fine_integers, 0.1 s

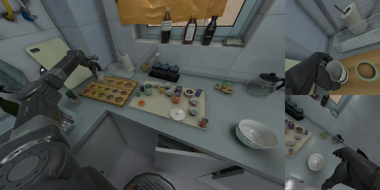R 444 -255 1054, 0 0 -100, 100 0 0, 96, tips 15 -12 123, 21 106 124, 4 106 125, -13 107 122, -28 104 102. L 514 729 880, 1 1 -100, -86 -50 -1, 68, tips 15 -5 124, 24 -88 125, 6 -88 125, -10 -42 56, -22 -42 51. Base. Head 32 37. Camera 145 47 1273, 58 42 -70, 52 -85 -8
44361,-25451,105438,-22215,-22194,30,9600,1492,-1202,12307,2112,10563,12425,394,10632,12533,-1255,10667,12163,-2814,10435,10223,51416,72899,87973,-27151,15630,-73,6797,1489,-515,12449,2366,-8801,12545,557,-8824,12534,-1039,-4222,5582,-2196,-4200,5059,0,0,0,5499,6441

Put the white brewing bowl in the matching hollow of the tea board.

44358,-25462,105438,-22214,-22194,6,9600,1492,-1200,12307,2112,10562,12425,393,10631,12533,-1256,10666,12164,-2815,10434,10224,51418,72858,87999,-27152,15637,-73,5331,1605,-1789,12415,2355,-8095,12572,566,-8079,12458,-1061,-4245,5558,-2156,-4198,5052,9,19,-5,5494,6441
